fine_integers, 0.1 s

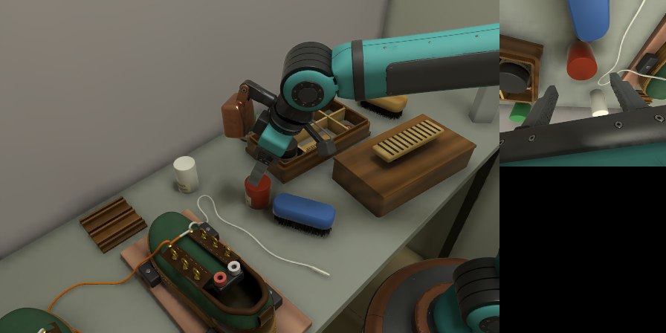R 512 253 107, 35 11 -93, -32 95 -1, 78. Camera 128 693 629, 51 -54 -67, -75 -66 -4
51239,25300,10717,-4516,27300,789,7807

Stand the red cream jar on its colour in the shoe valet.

51298,25461,10396,-4526,27332,834,7807
